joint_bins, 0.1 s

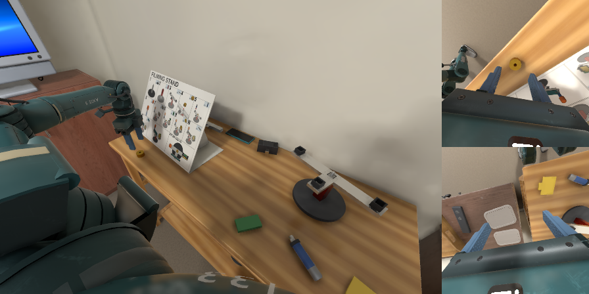R joints 94 68 -69 120 -75 111 -125, 358 -293 253, 0 0 -100, 0 100 0, 110. L joints 116 95 -122 75 -91 84 103, 313 659 72, -1 -1 -100, 84 54 -2, 58. Torso joints 356. Base. Head 39 39. Camera 96 53 494, 60 48 -63, 62 -78 0

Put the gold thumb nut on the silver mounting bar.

128 128 128 128 128 128 128 255 128 127 128 127 129 128 127 134 128 128 128 128 128 128
